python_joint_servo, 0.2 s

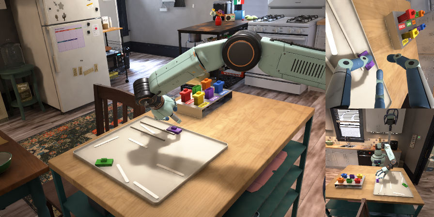R joints -20 64 52 129 -75 -3, 665 54 81, 16 -72 -68, -75 -54 39, 41, tips 0 -28 146, 24 14 147, -25 14 147. Torso joints 306. Base. Camera -38 828 574, 64 -65 -40, -73 -68 -6
arm.servo_j([-0.350, 1.124, 0.900, 2.249, -1.308, -0.058])
arm.gripper.move(0.041)
arm.move_thumb(0.000, -0.028, 0.146)
arm.move_index(0.024, 0.014, 0.147)
arm.move_middle(-0.025, 0.014, 0.147)
torso.move(0.306)
base.move(0.000, 0.000, 0.000)

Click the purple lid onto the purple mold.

arm.servo_j([-0.348, 1.190, 0.794, 2.266, -1.376, -0.024])
arm.gripper.move(0.040)
